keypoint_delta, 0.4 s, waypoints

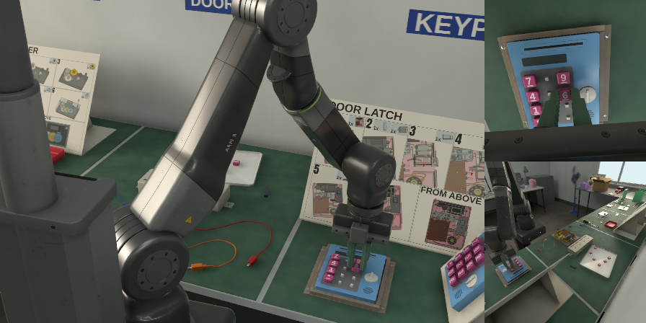R 245 735 918, 0 100 0, 93 0 -37, 16. Base. Camera 1562, 0 48 88, 100 -1 0

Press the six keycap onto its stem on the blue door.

R499509499516500495486500507
